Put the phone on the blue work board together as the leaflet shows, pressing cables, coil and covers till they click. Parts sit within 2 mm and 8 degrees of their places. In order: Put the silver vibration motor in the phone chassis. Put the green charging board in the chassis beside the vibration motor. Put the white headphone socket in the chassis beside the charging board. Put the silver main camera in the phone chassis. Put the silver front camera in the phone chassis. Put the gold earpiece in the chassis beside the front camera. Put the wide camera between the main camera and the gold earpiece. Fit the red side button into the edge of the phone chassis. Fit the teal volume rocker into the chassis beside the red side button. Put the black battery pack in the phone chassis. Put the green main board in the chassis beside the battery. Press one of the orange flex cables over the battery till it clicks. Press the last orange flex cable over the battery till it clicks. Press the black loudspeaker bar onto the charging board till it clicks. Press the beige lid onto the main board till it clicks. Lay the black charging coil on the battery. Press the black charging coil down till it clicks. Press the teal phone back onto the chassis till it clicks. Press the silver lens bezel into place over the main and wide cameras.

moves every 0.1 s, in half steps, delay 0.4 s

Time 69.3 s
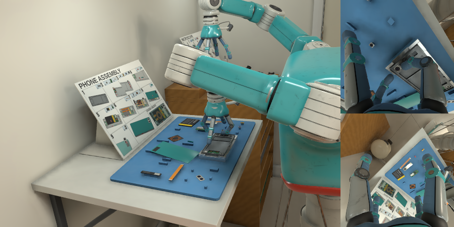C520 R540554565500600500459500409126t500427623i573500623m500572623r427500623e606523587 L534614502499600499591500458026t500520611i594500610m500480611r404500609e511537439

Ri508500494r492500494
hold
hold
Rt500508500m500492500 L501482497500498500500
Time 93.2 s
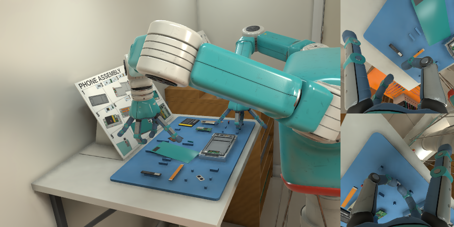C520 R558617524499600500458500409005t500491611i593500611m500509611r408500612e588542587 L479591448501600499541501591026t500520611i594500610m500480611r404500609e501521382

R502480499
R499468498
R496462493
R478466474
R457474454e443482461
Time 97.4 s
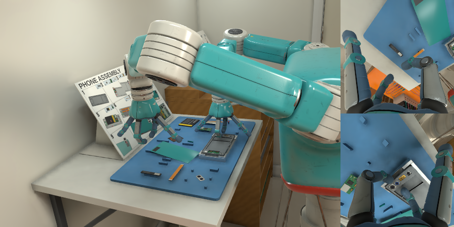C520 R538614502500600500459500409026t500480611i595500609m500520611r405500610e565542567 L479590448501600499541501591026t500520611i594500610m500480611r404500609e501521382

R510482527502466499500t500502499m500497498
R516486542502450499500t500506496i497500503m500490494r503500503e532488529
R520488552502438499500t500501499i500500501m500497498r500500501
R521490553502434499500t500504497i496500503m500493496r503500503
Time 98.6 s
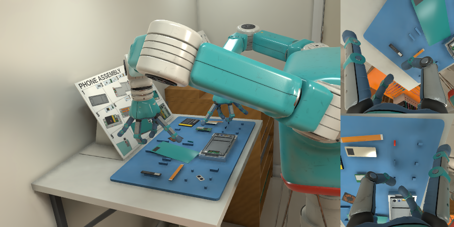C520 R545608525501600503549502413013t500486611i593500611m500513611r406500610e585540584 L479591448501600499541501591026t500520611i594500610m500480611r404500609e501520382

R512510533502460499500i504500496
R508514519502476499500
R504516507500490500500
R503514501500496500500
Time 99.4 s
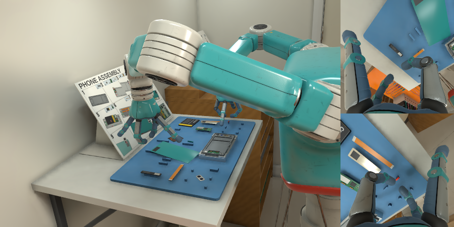C520 R550612540501600504591500458014t500486611i592500612m500514611r404500608e597542590 L479590448501600499541501591026t500520611i594500610m500480611r404500609e501520382

hold
hold
hold
R502500499
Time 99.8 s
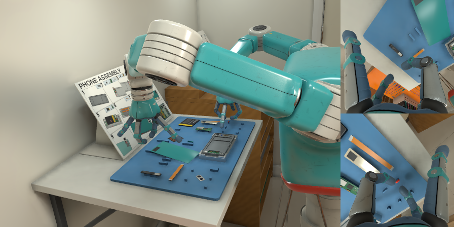C520 R551614540502600504591500459014t500486611i592500612m500514611r404500608e596543590 L479590448501600499541501591026t500520611i594500610m500480611r404500609e501520382

R502506499
R503508498
R502508499
R502506499
hold
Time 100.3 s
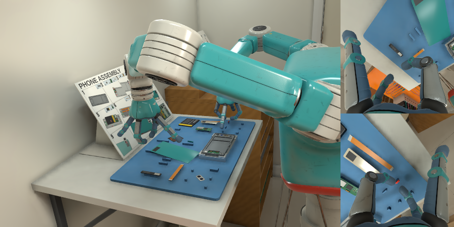C520 R551615540501600504591500459014t500486611i592500612m500514611r404500608e596543590 L479590448501600499541501591026t500520611i594500610m500480611r404500609e501520382

R502500499
hold
hold
hold
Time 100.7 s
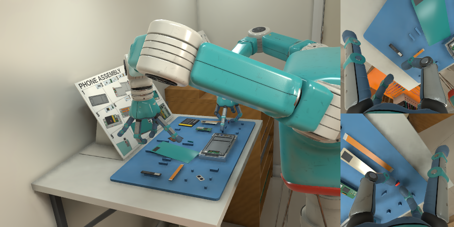C520 R551617540502600504591500459014t500486611i592500612m500514611r404500608e596545591 L479590448501600499541501591026t500520611i594500610m500480611r404500609e501520382

Rt500505500m500495500
hold
Rm500495500
Rt500505500m500495500
Rt500505500m500495500
Rm500495500
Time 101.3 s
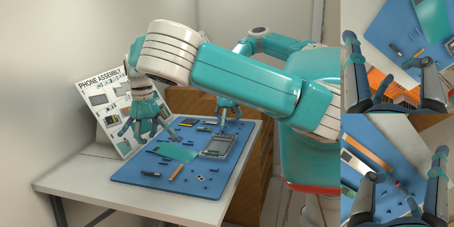C520 R551617540502600504591500459013t500487611i592500612m500513611r404500608e596545591 L479590448501600499541501591026t500520611i594500610m500480611r404500609e501520382

Rt500500499m500498499
Rt500500499i503500498m500498498r503500502
Ri502500498m500498497r504500504
Rt500502499i501500499m500497498r504500504
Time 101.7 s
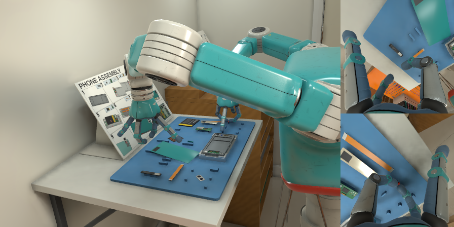C520 R551617540502600504591500459001t500493611i592500612m500507612r404500608e596545591 L479590448501600499541501591026t500520611i594500610m500480611r404500609e501520382

Rm500498499r504500503
R502492499i497500502r502500502
R502486499
R502474499i497500502
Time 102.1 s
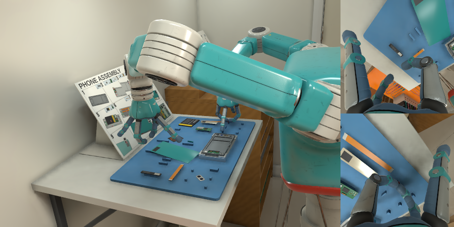C520 R551617540501600504591500459000t500494611i593500611m500506611r405500610e596545591 L479590448501600499541501591026t500520611i594500610m500480611r404500609e501520382

R501462497
R498458482502500499500
R494464458
R487472430502500499500
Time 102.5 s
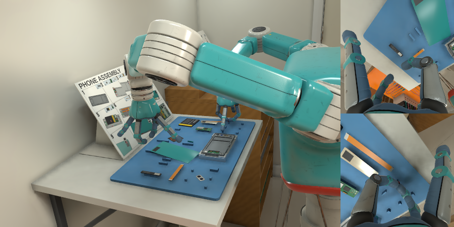C520 R551616540501600504591500459000t500494611i591500612m500506611r408500613e596544591 L479591448501600499541501591026t500520611i594500610m500480611r404500609e501520382

R484478407503500498500e412486450
R482484397e404486434
R481490392504500499500
R481494392
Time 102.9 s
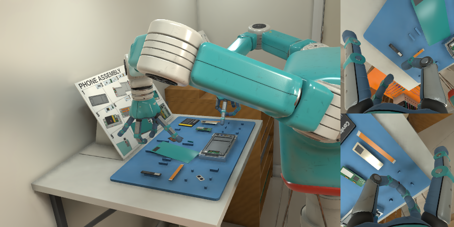C520 R550608534502600505591500459000t500494611i590500613m500506611r408500612e589540587 L479590448501600499541501591026t500520611i594500610m500480611r404500609e501520382

R480496391502500499500
R480500391502500499500
R480504393503500498500e434502400
R483508401e447502406
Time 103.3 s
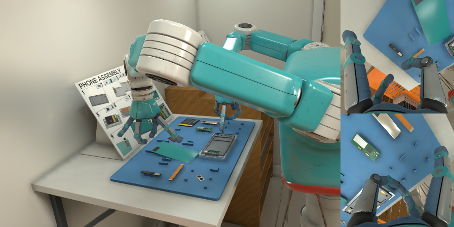C520 R546606514503600507591500459000t500494611i590500613m500506611r408500612e574538575 L479591448501600499541501591026t500520611i594500610m500480611r404500609e501520382

R485512416503500501500
R490514442
R495516467
R497516485
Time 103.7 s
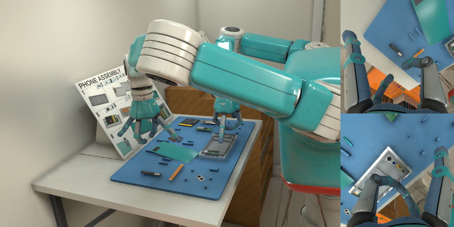C520 R541606488505599510591500459000t500494611i590500613m500506611r408500612e555539549 L479591448501600499541501591026t500520611i594500610m500480611r404500609e501520382

R501514494
R502508499
R502504499
hold
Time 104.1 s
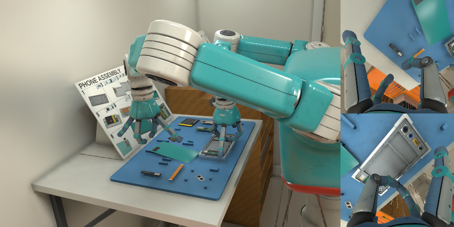C520 R539609477504599511591501459000t500494611i590500613m500506611r408500612e551541541 L479590448501600499541501591026t500520611i594500610m500480611r404500609e501520382

hold
hold
R500500500
R502502499
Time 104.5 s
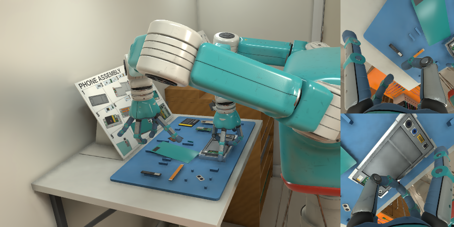C520 R539612477504599511591501459000t500494611i590500613m500506611r408500612e551542540 L479590448501600499541501591026t500520611i594500610m500480611r404500609e501520382

R502502499
R502502499
hold
R502498499
hold
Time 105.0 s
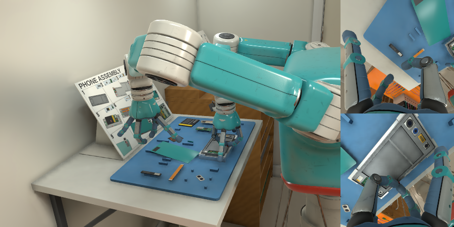C520 R539613477504599511591501459000t500494611i590500613m500506611r408500612e551543540 L479591448501600499541501591026t500520611i594500610m500480611r404500609e501520382

hold
hold
hold
hold
R502500499
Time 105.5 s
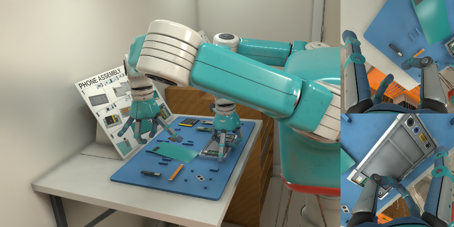C520 R539613477504599511591501459000t500494611i590500613m500506611r408500612e550543540 L479590448501600499541501591026t500520611i594500610m500480611r404500609e501520382

R502502499
R502504499
hold
R500500500
hold
R500498500
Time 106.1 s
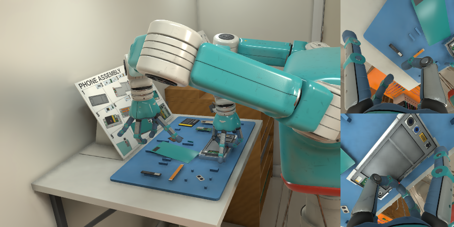C520 R539614476504599511591501459000t500494611i590500613m500506611r408500612e550543540 L479590448501600499541501591026t500520611i594500610m500480611r404500609e501520382

hold
hold
Rm500498499
Rt500501500m500499500
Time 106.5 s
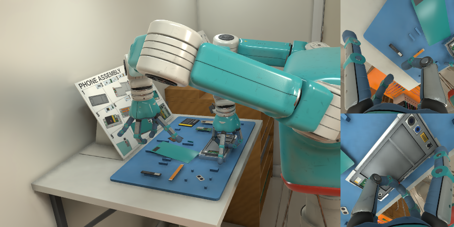C520 R539614477504599511591501459000t500494611i590500613m500506611r408500612e550544540 L479590448501600499541501591026t500520611i594500610m500480611r404500609e501520382

Rt500499500m500501500
Rt500497500m500502500
Rt500496500m500504500
Rt500489500i503500498m500512500r498500498
Rt500489500i505500497m500512500r497500497
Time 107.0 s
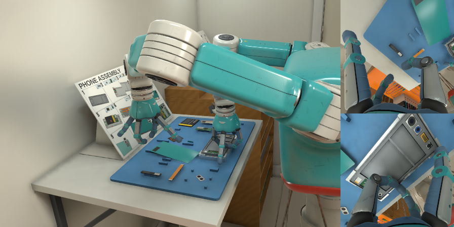C520 R539614477504599511591501459000t500494611i590500613m500506611r408500612e550544540 L479590448501600499541501591026t500520611i594500610m500480611r404500609e501520382

Rt500491500i505500496
Ri503500497
Ri502500498
Ri502500498r494500495
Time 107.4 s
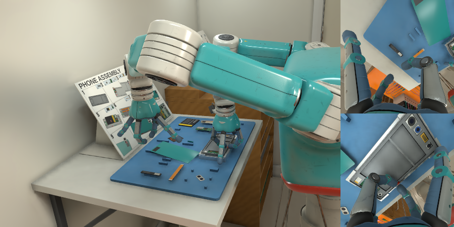C520 R539614477504599511591501459007t500490611i590500613m500510611r408500612e550544540 L479590448501600499541501591026t500520611i594500610m500480611r404500609e501520382

Ri502500498
Ri502500498r497500497
Ri502500498r498500498
Ri502500498
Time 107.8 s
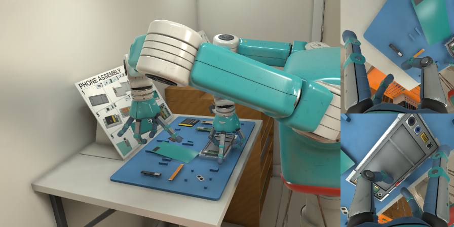C520 R539614477504599511591501459025t500481611i593500611m500519611r408500612e550544540 L479590448501600499541501591026t500520611i594500610m500480611r404500609e501520382

R502494499t500496500m500504500
R502484499t500488501i502500498m500512501
R501470502t500485506i502500498m500520510r497500497
R496460508498500497500t500478512m500520511
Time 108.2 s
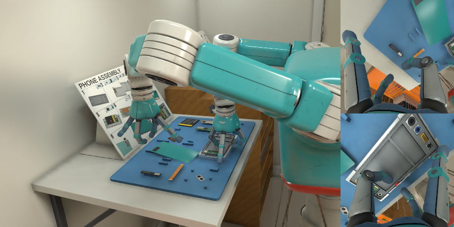C520 R539614477504599511591501459026t500480611i592500612m500520611r406500610e550544540 L479590448501600499541501591026t500520611i594500610m500480611r404500609e501520382

R488456518494500494500i503500497m500517509
R470462539487502487500r497500497
R455472559481502482500
R449486568478502478500e523526559
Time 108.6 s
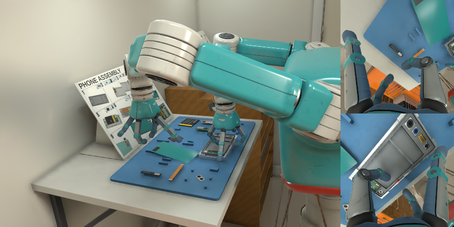C520 R539611477504599511591501459044t500471613i591500613m500529614r406500610e551542540 L479591448501600499541501591026t500520611i594500610m500480611r404500609e501520382

R450496566478502478500e518528546
R460506553483500482500
R472514538488500489500
R486516519
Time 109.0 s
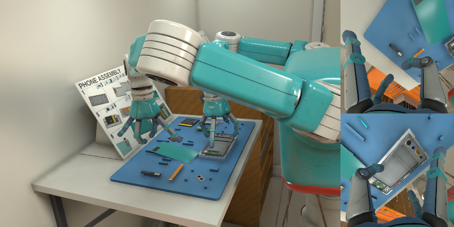C520 R533604484513599501590489458076t500455624i590500614m500545623r406500610e554543550 L479590448501600499541501591026t500520611i594500610m500480611r404500609e501520382

R496516505
R501512497
R502508499
R502504499
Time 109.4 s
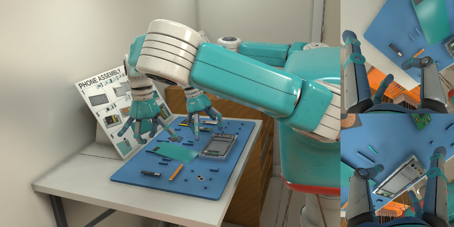C520 R524605496526596489587471460077t500455623i590500614m500545623r406500610e557549557 L479591448501600499541501591026t500520611i594500610m500480611r404500609e501520382

hold
hold
R502498499
hold
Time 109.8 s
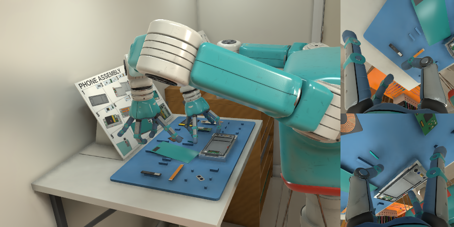C520 R523608497527596488587471460077t500455623i590500614m500545623r406500610e557551557 L479590448501600499541501591026t500520611i594500610m500480611r404500609e501520382

hold
R503504501
R503512501499500498500
R503514501
R502512499
R502508499
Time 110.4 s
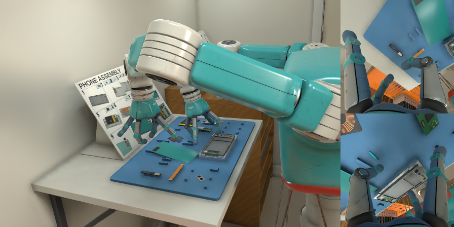C520 R523609497526596488587471460077t500455623i590500614m500545623r406500610e557551557 L479590448501600499541501591026t500520611i594500610m500480611r404500609e501520382

R500504500
R495502503
R489500509
R486498512
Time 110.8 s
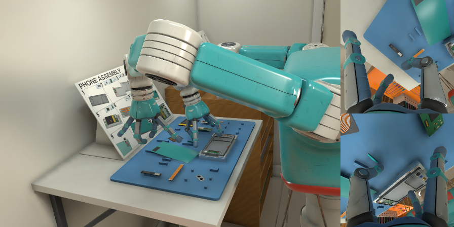C520 R524612497527595488587470460077t500455623i590500614m500545623r406500610e557553557 L479591448501600499541501591026t500520611i594500610m500480611r404500609e501520382

R484496513t500499500
R485496510
R485498510t500499500
R487498509
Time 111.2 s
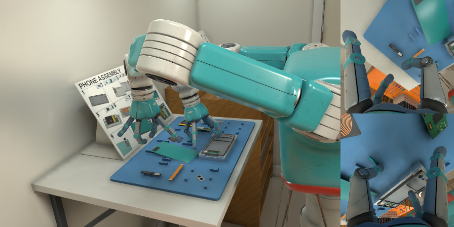C520 R522613498527595488587470460076t500455623i590500614m500545623r406500610e556554557 L479590448501600499541501591026t500520611i594500610m500480611r404500609e501520382

R488496511
R493496507
hold
R503492498e499490498
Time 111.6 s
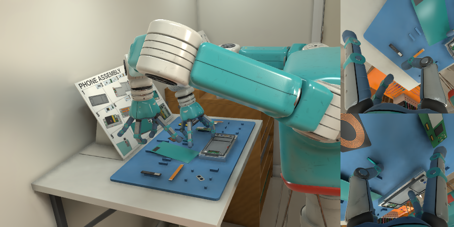C520 R518613500527595488587470460077t500455623i590500614m500545623r406500610e556555556 L479590448501600499541501591026t500520611i594500610m500480611r404500609e501520382

R504488495
R503480498
R503474498
R504474499
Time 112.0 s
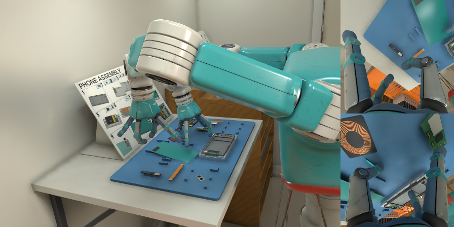C520 R517613502527595488587470460077t500454623i590500614m500545623r406500610e556555556 L479591448501600499541501591026t500520611i594500610m500480611r404500609e501520382

R502478499
R502484499
hold
hold
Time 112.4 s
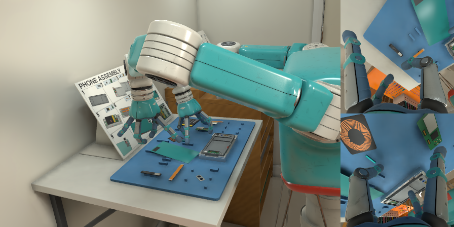C520 R517610501527595488587470460077t500454623i590500614m500545623r406500610e556552556 L479590448501600499541501591026t500520611i594500610m500480611r404500609e501520382

hold
R500492500502506499500t500508495i506500494m500491494r498500498
R497486502503514498500t500512492m500488491
R492484503505530497500t500512490m500486489
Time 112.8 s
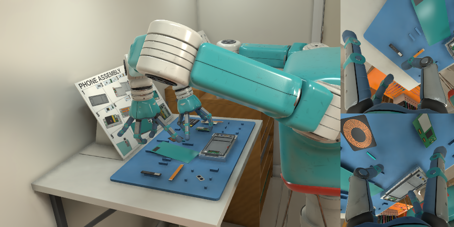C520 R517607501527595488587470460077t500454623i590500614m500545623r406500610e556550556 L479590448501600499541501591026t500520611i594500610m500480611r404500609e501520382

R489488505507546496500t500512492m500488493
R486492507509558496500t500508495m500489496e507486507
R484494508509564496500m500490499e507482507
R483494507512568497500t500503499m500487499
